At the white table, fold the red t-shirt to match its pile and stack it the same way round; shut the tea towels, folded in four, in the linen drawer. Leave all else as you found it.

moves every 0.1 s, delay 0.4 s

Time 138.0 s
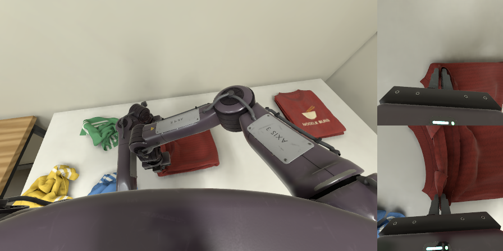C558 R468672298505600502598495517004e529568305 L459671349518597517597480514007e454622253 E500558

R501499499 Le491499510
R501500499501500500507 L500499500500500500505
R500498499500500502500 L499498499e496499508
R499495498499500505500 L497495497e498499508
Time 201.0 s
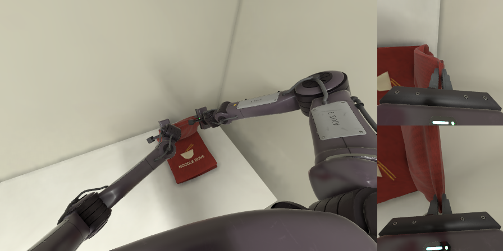C550 R512654394470569565470428563008e581553320 L466655373469569565471428563007e432611264 E485550

L500499498500500500500
hold
L499499499
hold
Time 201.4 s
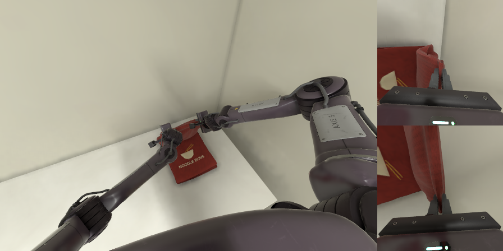C550 R513658391470571564470429564008e583556319 L467658370470571564470429564007e432612262 E485550

hold
hold
L500499499
hold
hold
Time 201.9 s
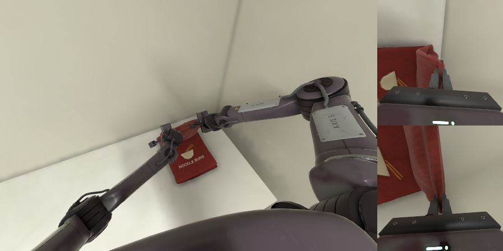C550 R513658392470571564470429564008e583557319 L467658370470571564470429564007e432612262 E485550

R499499499 L499499499
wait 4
R501501496 L500501496
R502503494 L501503494499500499500
R503506491499500499500 L502505491
R504507490 L504507489
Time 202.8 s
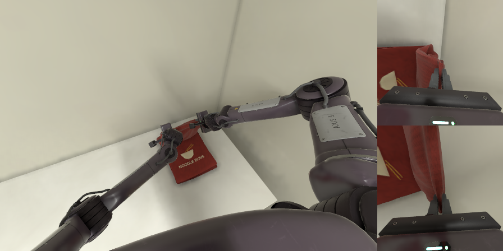C550 R513658392470571564470429564008e583557319 L467658371470570564470429564007e433612262 E485550

R505510487499500499500 L505511487499500499500
R506512485498499499500 L505512485498500499500e506506494
R506513484 L506513484e505506494
R506513484499500499500 L507513484499500499500e504505494
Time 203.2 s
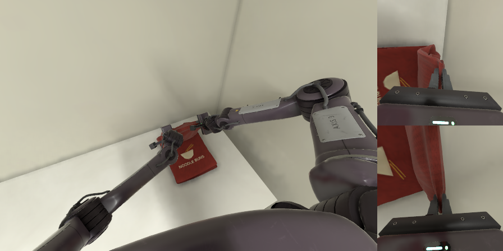C550 R514660389471571564470430565008e584557318 L468660368471571564470430565007e433613261 E485550

R506513484499500499500 L505513484498500499500
R506512484498500499500 L505512484
R506513484498500499500 L505513484498499499500
R506513485498500499500 L506513485
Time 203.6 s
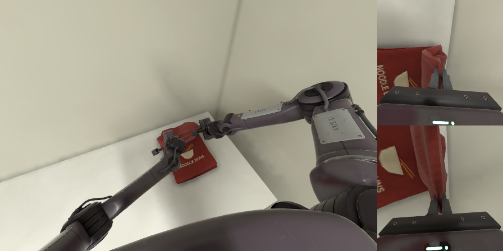C550 R517666383471573562469432566008e586559317 L471666362471573562469431566007e433615259 E485550

R507513485 L506513485499500499500
R506513485498500499500 L506513484498500499500
R506513484498500498500 L506513484498500499500
R506513484 L506513485498500499500
